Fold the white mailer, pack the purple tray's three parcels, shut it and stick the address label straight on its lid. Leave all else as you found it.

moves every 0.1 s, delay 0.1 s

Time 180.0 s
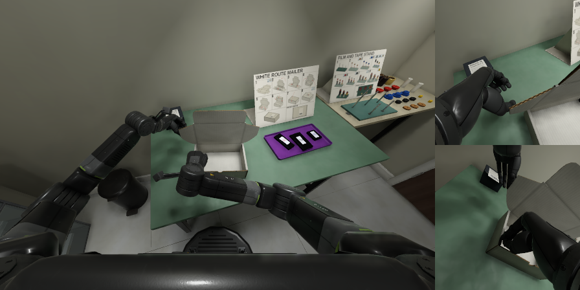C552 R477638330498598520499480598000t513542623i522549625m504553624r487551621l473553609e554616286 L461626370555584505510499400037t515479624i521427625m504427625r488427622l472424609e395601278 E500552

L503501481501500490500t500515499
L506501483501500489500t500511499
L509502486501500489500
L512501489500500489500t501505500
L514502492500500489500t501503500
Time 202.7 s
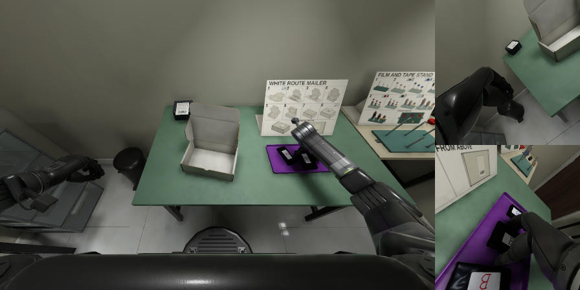C552 R614656356501600500600499507089t515495625i521599626m504599626r487600622l472599605e609599278 L401610306504598520480521404000t515456624i522447626m504450625r488449622l473447609e371523214 E500552

Rt500504500i500497500m500496500r500495500l500498501
hold
Rt500504500m500495500l500498501
Rt500503500i500497500m500495500r500495500l500497501 Lt501496499
Rt500504500m500495500l500497501
Rm500495500r500495500
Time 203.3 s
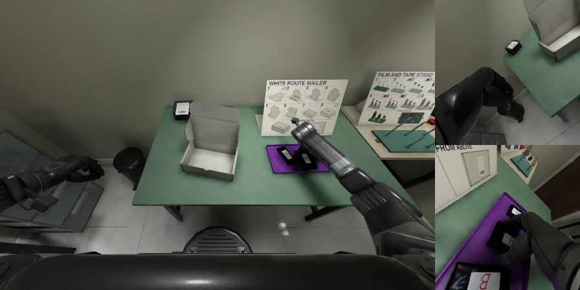C552 R614656356501600500600499507079t515500625i521595626m504593626r487594622l473596606e609599278 L401610306504598520480521404000t515456624i522447626m504450625r488449622l473447609e371523214 E500552

Rt500503500i500498500m500495500r500495500l500496502 Lt500497499
Rt500503500m500499500r500495500l500491502
Rt500499500i500498500m500501500r500495500l500490502 Li500502499
Ri500498500r500501500
Rl500495500
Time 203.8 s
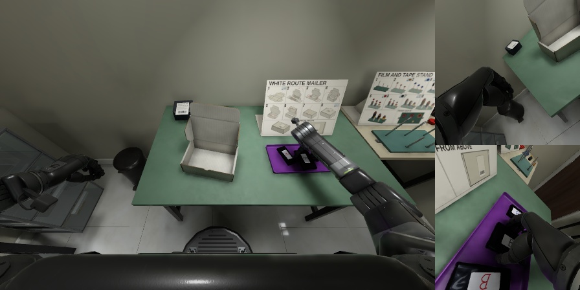C552 R614656356501600500600499507074t516502625i521592626m504589626r487588622l473586609e609599278 L401610306504598520480521404000t514456624i522447626m504450626r488449622l473447609e371523214 E500552

Rt499500500i500498500l500496500 Li499503499
Ri500498500l500496500 Lt501496499
Rl500496500
Rt500499500i500498500l500496500
Ri500498500l500496500 Lt500497499i500503499
Rl500496500
Ri500498500l500496500 Lt500498499
Rl500496500
